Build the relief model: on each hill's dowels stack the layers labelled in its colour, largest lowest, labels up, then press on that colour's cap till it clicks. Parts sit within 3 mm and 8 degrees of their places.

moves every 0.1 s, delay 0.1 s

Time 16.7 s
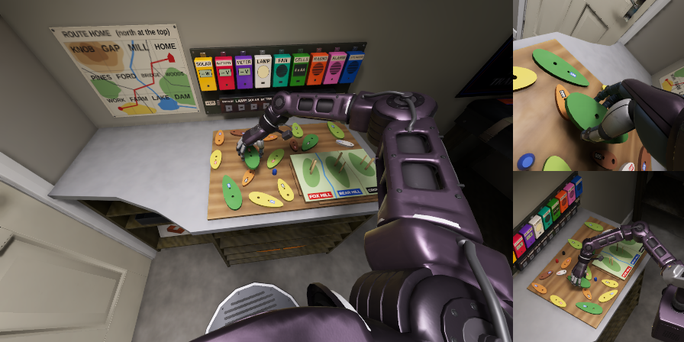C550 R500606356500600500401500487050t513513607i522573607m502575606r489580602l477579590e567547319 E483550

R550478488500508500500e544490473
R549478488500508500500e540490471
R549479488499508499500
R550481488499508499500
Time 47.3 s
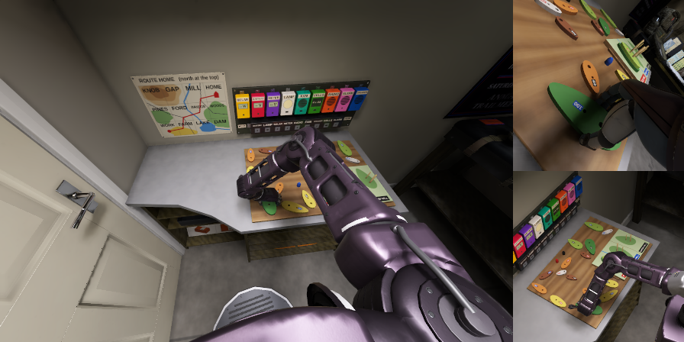C550 R514664344500600500593500538051t513507604i518570605m503571605r490570602l477567591e532569323 E483550

R500461499
R500449498e513460505
R500446498e512457504
R499453499e504458500
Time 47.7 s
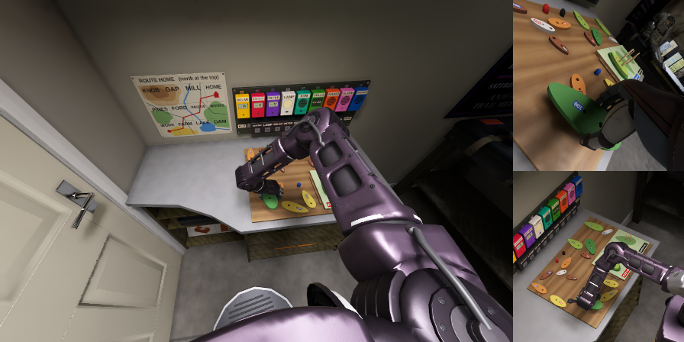C550 R514648344500600500593500538051t513506604i518570605m503571605r490570602l477566592e536558324 E483550

R499467499e498469499
R499485499e497485499
hold
hold
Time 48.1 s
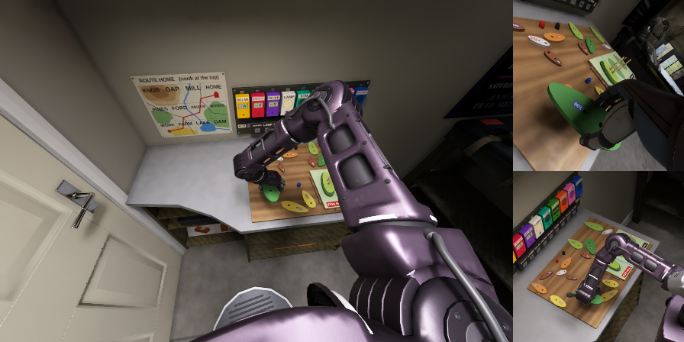C550 R514637344500600500593500538051t513506604i518570605m503571605r490570602l477566592e537545324 E483550

hold
hold
hold
B503498500
B511492500
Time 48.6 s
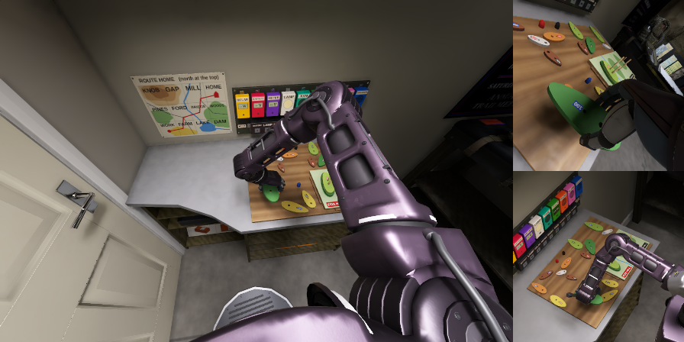C550 R514638344500600500593500538051t513506604i518570605m503571605r490570602l477566592e537546324 E483550

B523483500
R501501503t499520498m501495500 B535475500
B543469500
B547466500
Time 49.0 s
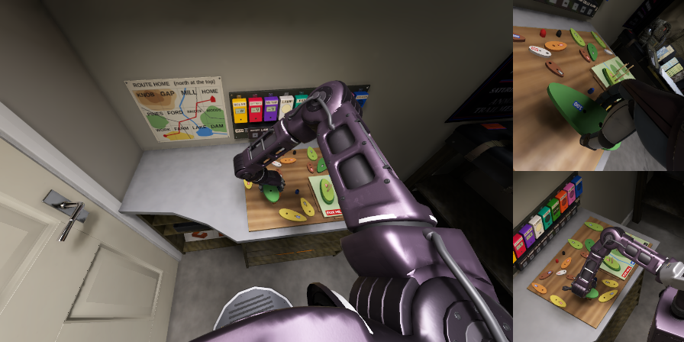C550 R514637345500600500593500538051t512507604i518570605m504571605r490570602l477566592e536546323 E483550

B548465500
B545468500
B539472500
B529479500
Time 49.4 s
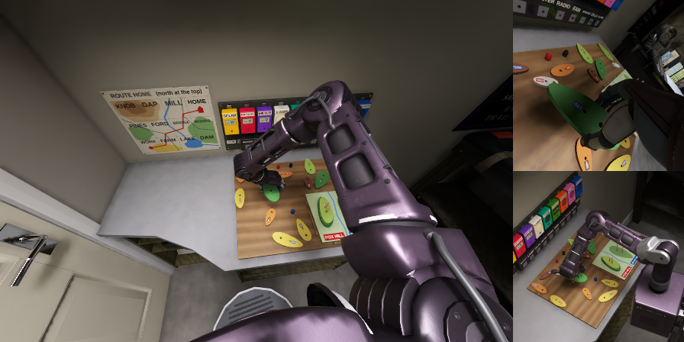C550 R514638344500600499593501537051t512507604i518570605m504571606r490570602l477566592e536545321 E483550

B518487500
hold
hold
hold
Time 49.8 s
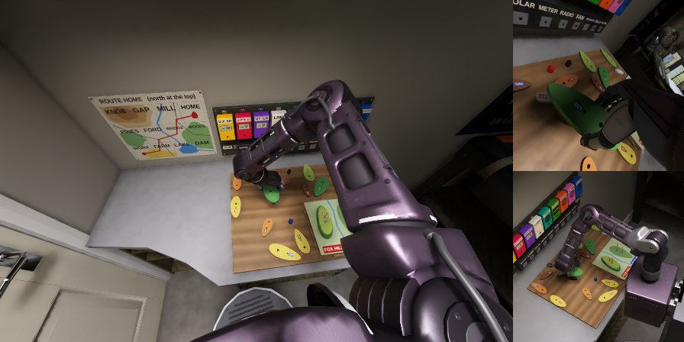C550 R514638343500600499593500538051t512507604i518570605m504571606r490570602l477566592e536545323 E483550

Rt501520498i499489499m500494499r501497499
hold
hold
hold
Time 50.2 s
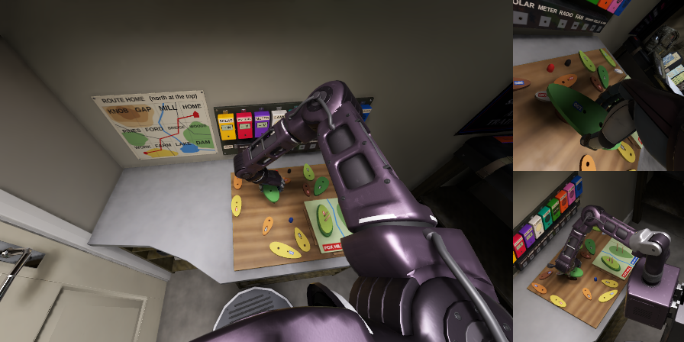C550 R514637345500600500593500538051t512507604i518570605m504571606r490570602l477566592e537546324 E483550

hold
R504499500500495500500
R510499502500490500500
R516499504500485500500
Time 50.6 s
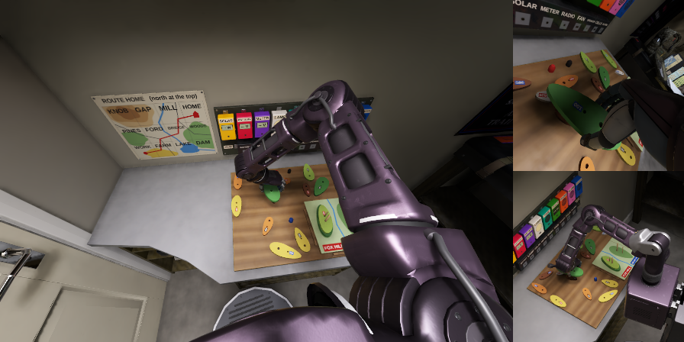C550 R515638345500600499591500541051t512506604i518570605m504571605r490570602l477566592e538545324 E483550

R519499504500482500500t502520498
R520500504500480500500e531497497
R520499504501479500500e537505496
R520499503501480500500e545508493
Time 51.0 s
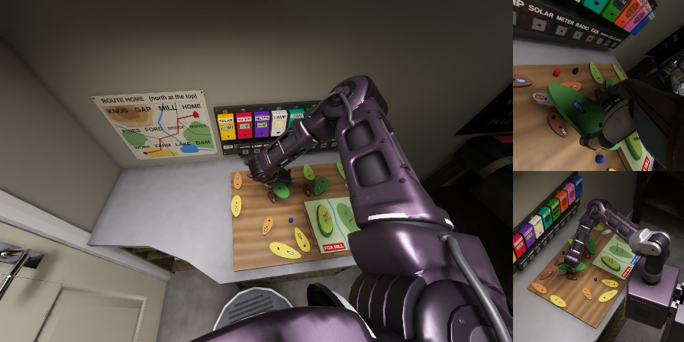C550 R523637347500600499578501563051t513506604i518570605m504571605r490570602l477566592e546543324 E483550

R520499502500480500500e547509490
R520500502500480500500e546513487
R519500502500479500500e546511484
R519500501501480500500e545512481
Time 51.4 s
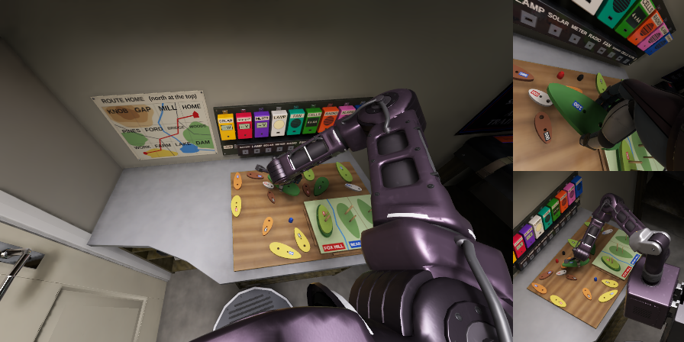C550 R531638349500600499557501582051t513506604i518570605m504571605r490570602l477566592e564547320 E483550

R519499500501480500500e544512478
R519499500500480500500e544511475
R519499500500480500500
R518500499500480500500
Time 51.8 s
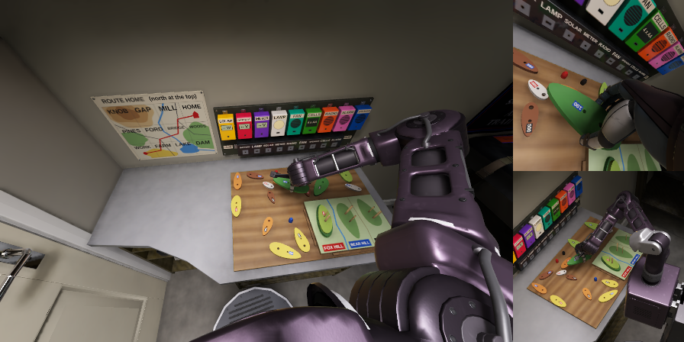C550 R539638349500600499532501595051t513506604i518570605m504571605r490570602l477566592e581552312 E483550

R518499498500479501500
R518499498500479501500
R518499498501480500500
R518500497501480500500
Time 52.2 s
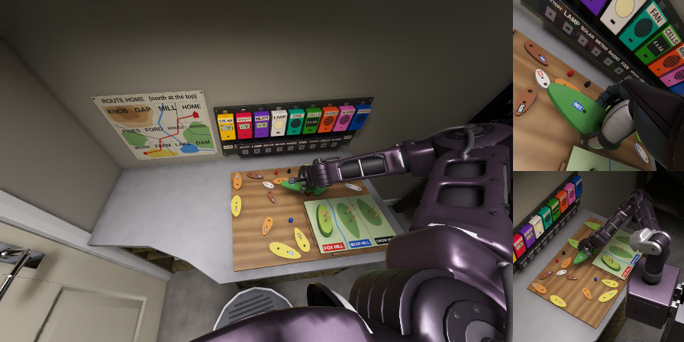C550 R546638349500600499503501600051t513506604i518570605m504571605r490570602l477566592e592552302 E483550

R517499497500480500500
R518500496500480500500
R517499495500480500500
R517500494500480500500
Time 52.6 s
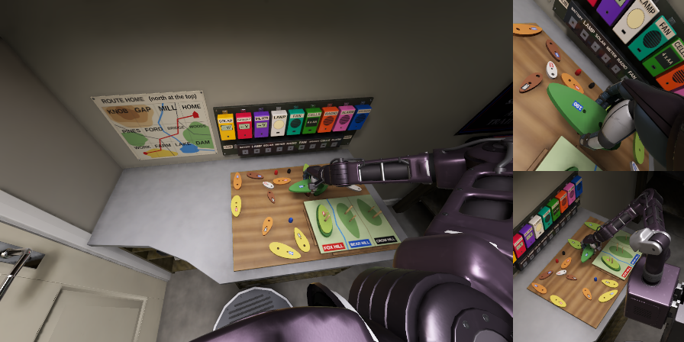C550 R553638348500600500475500597051t513506604i518570605m504571605r490570602l477566592e600552294 E483550

R517499494500480500500
R516500494500480500500
R516499494500479500500
R516500493500479499500
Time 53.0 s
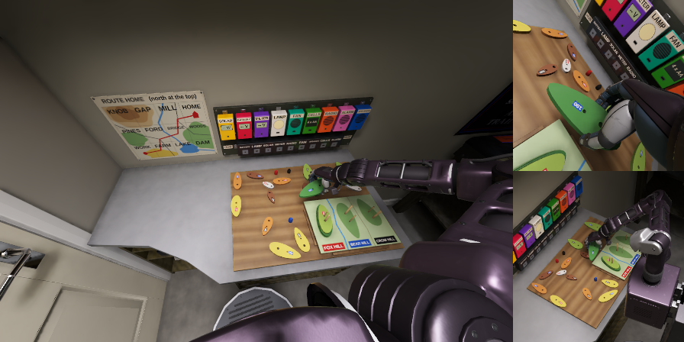C550 R560638346499600499450500586051t513506604i518570605m504571605r490570602l477566592e605553285 E483550

R515500493501479499500
R515500492500479500500
R514499491500479500500e504507490
R514499490500479500500e503505492
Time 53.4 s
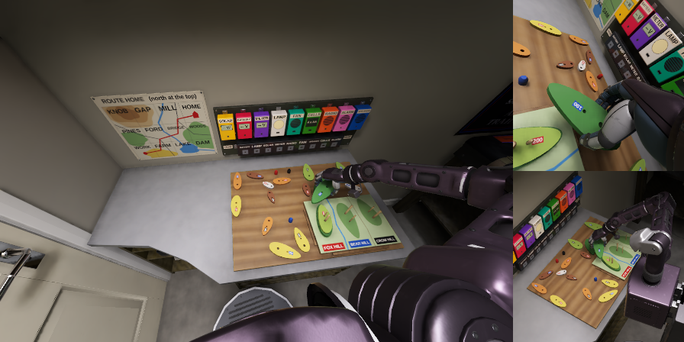C550 R567638343500600499428500569051t513506604i518570605m504571605r490570602l477566592e608555281 E483550

R514499489500479500500e501504494
R514498489500479500500t500520498
R514499488500479500500
R514499489501479500500
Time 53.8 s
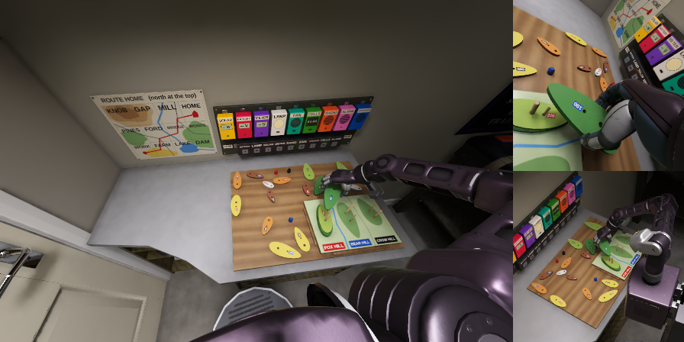C550 R574637339500600500411500546051t513506604i518570605m504571605r490570602l477566592e609556278 E483550

R514500488500479500500
R513499488500479500500
R513499487500479499500
R513500486500480499500
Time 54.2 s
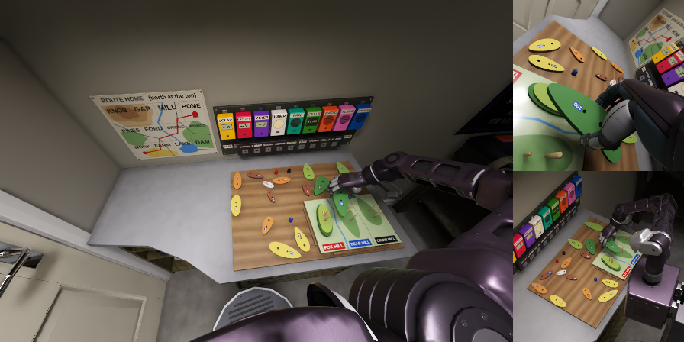C550 R579637334499600500402499518051t513506604i518570605m504571605r490570602l477566592e609556279 E483550

R513500485500480500500
R512500487500482500500
R510499489500485500500
R506499492500490499500
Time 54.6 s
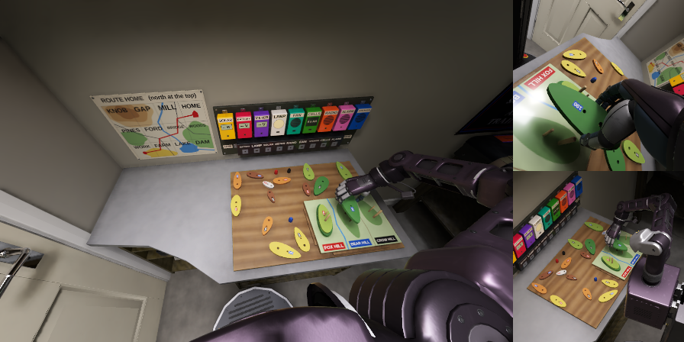C550 R585637329499600500400499492051t513506604i518570605m504571605r490570602l477566592e608556279 E483550

R503499494499494499500
R501500497499497499500
hold
hold
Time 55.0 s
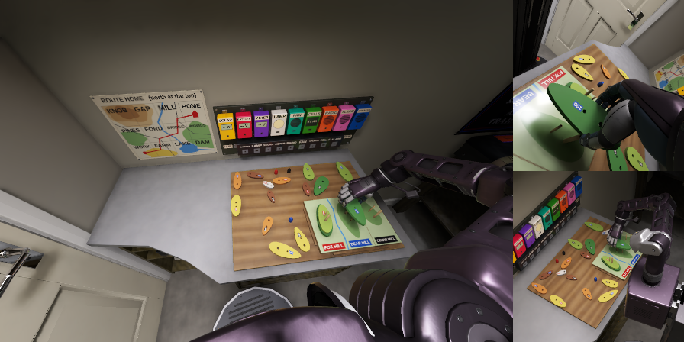C550 R587637327500600500401500484051t513506604i518570605m504571605r490570602l477566592e608556280 E483550

R499499499500500500500
hold
R501500499e498494504
R506502498
R510505496501500500500
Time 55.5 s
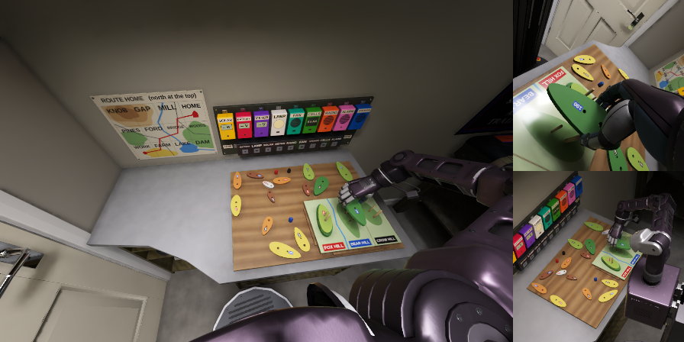C550 R587637327500600500401500484051t513506604i518570605m504571605r490570602l477566592e608556280 E483550

R511507495
R509507496
R505505498
R501503499
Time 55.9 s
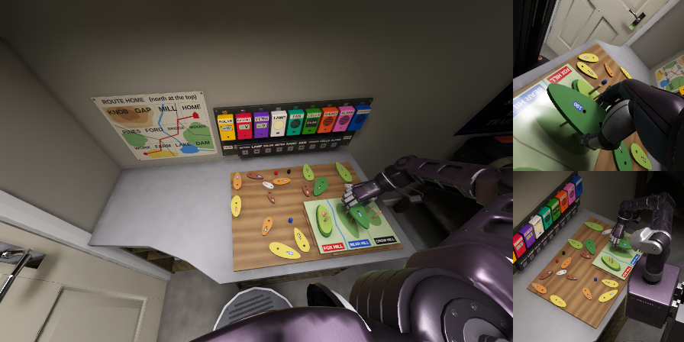C550 R591641326500600500401500484051t513506604i518570605m504571605r490570602l477566592e607557281 E483550

hold
hold
hold
R499501500500501500500
R499502500
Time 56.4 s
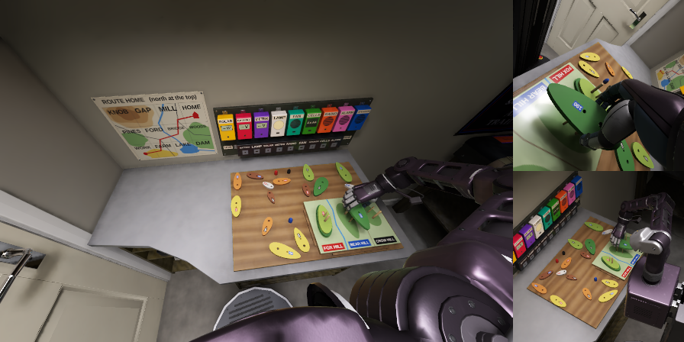C550 R592642326500600500401500484051t513506604i518570605m504571605r490570602l477566592e607557282 E483550

R499504499e498504502
R498506499e498505502
R499508499e497506504
R499509500
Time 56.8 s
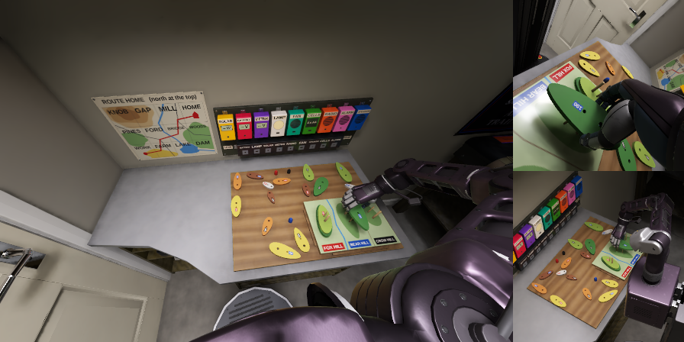C550 R592644326500600500401500484051t513506604i518570605m504571605r490570602l477566592e607558282 E483550

R499509499
R498508499
R499505499
hold
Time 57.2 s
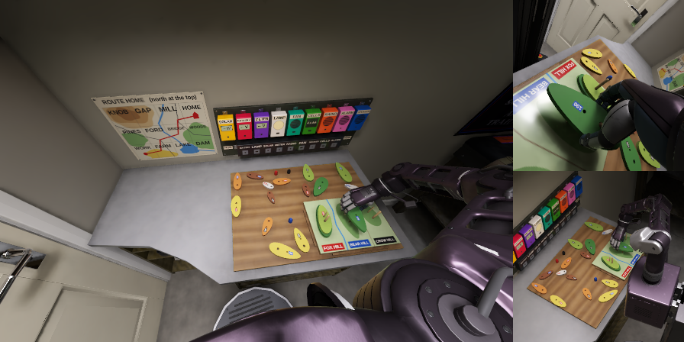C550 R592648326500600500401500484051t512506604i518570605m504571605r490570602l477566592e606560284 E483550

hold
hold
R499506500
R499514500e495512506
R498518500
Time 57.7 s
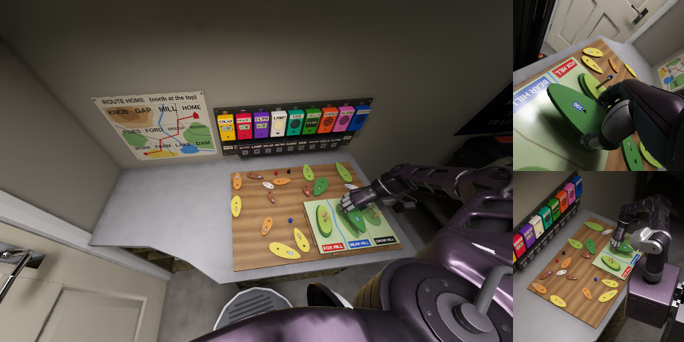C550 R592649326500600500401500485051t512506604i518570605m504571605r490570602l477566592e605560285 E483550

R499518499
R499518500
R499517499e493515506
R499513499e496515501
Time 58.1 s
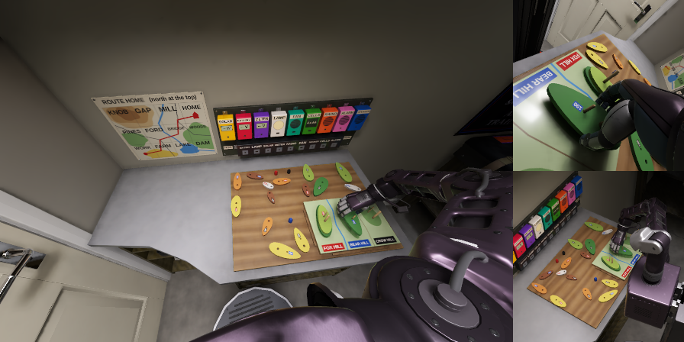C550 R592657326500600500401500485051t512506604i518570605m504571605r490570602l477566592e602566288 E483550

R499507499
R499503499
hold
hold
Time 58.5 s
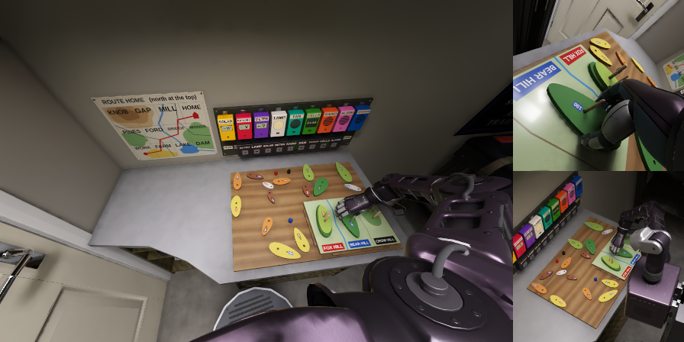C550 R592661326500600500401500484051t512506604i518570605m504571605r490570602l477566592e601569289 E483550

hold
Rt500510500i500495500m500497500r500499500
R499500499t500499500i500499500m500499500r500499500
Rt500498500i500502500m500502500r500502500l500502500
Rt500497500i500504500m500504500r500505500l500505500
Rt500494500i500509500m500509500r500509500l500511499
R499498500t500495500m500507500l501510499
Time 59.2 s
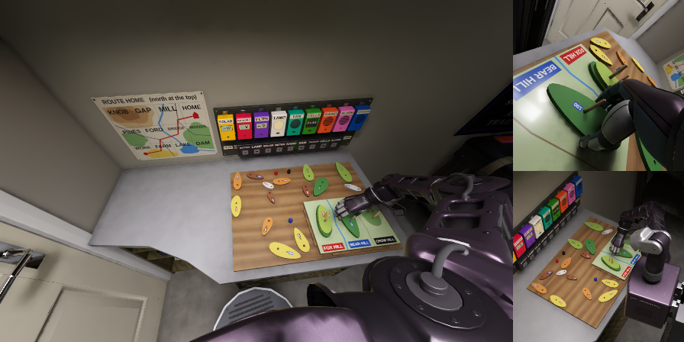C550 R592661326500600500401500484058t512503604i518573605m504574606r490573602l476570592e601570289 E483550

R499486500t500498500
R499472500l500502499
R499458499l500502499
R499452499r499501500
